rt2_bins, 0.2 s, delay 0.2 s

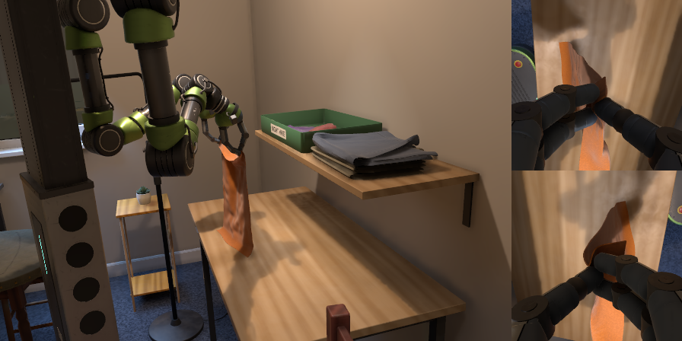R 444 5 367, 20 -8 -98, -94 27 -21, 0, tips 0 -3 146, 12 6 147, -12 2 146. L 504 220 366, 19 -8 -98, 91 -36 21, 0, tips 0 7 143, 12 -6 145, -12 -6 145. Base. Camera -324 -1125 670, 57 78 -27, 79 -61 -6

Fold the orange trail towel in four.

0 136 126 119 126 126 130 255 128 128 128 128 128 128 128 128 128 136 126 119 126 125 128 255 128 128 128 128 128 128 128 128 128 128 128 128
